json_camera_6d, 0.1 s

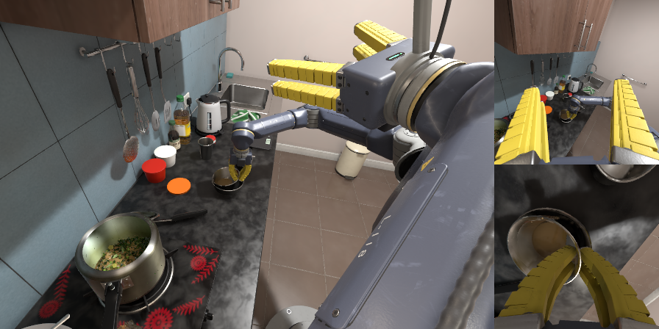R -41 61 1058, -10 77 63, 99 2 14, 1. L 100 -155 331, -38 -56 74, 89 -44 13, 110. Camera 782, 10 -77 -63
{"right": {"position": [-0.041, 0.061, 1.058], "rotation": [-0.092, -0.640, 0.763, 0.991, 0.019, 0.136], "gripper": 0.001}, "left": {"position": [0.100, -0.155, 0.331], "rotation": [-0.252, -0.705, -0.663, 0.891, -0.436, 0.126], "gripper": 0.110}}

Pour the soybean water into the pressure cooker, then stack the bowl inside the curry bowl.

{"right": {"position": [-0.041, 0.061, 1.058], "rotation": [-0.093, -0.640, 0.763, 0.990, 0.020, 0.137], "gripper": 0.000}, "left": {"position": [0.099, -0.155, 0.331], "rotation": [-0.252, -0.705, -0.662, 0.891, -0.436, 0.125], "gripper": 0.110}}
